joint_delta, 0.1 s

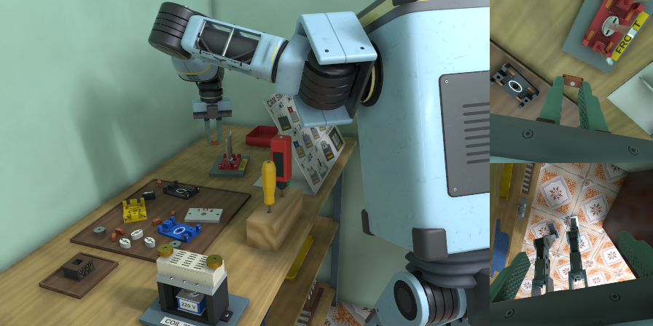R joints 102 37 -56 131 -76 116 -84, 330 -157 301, 0 0 -100, 0 -100 0, 110. L joints -39 124 36 93 107 -63 20, 492 431 132, -1 1 -100, -8 -100 -1, 19. Torso joints 456. Base. Camera -723 545 572, 91 -15 -39, -18 -98 -4

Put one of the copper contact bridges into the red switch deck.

R493500500500496500498500 L438578571406542476406498 T502 B500500500
